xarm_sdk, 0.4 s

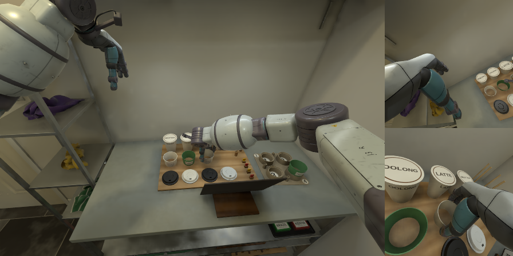R 788 -179 65, 0 0 -100, 70 -72 0, 77, tips 21 9 153, 34 107 155, 9 106 155. L 743 196 562, 0 0 -100, -100 0 0, 119, tips 22 14 152, 30 -130 154, 6 -130 154. Base. Camera 140 -10 746, 81 -10 -58, -12 -99 0
right.set_servo_cartesian([788.2, -178.6, 65.4, -179.8, -0.1, 44.4])
right.set_gripper_position(550)
right.move_thumb(21.5, 9.3, 153.4)
right.move_index(33.6, 107.0, 154.7)
right.move_middle(9.0, 106.4, 154.7)
left.set_servo_cartesian([743.2, 196.5, 561.5, 179.9, 0.2, -90.0])
left.set_gripper_position(850)
left.move_thumb(21.5, 13.6, 151.9)
left.move_index(29.9, -129.6, 153.6)
left.move_middle(5.8, -130.1, 154.5)
base.move(0.0, 0.0, 0.0)

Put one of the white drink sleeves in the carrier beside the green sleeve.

right.set_servo_cartesian([751.3, -235.1, 99.3, -179.9, -0.1, 43.8])
right.set_gripper_position(422)
right.move_thumb(21.5, 17.3, 153.4)
right.move_index(33.6, 102.0, 154.7)
right.move_middle(8.9, 101.1, 154.1)
left.set_servo_cartesian([742.7, 196.2, 562.0, 179.9, 0.2, -90.0])
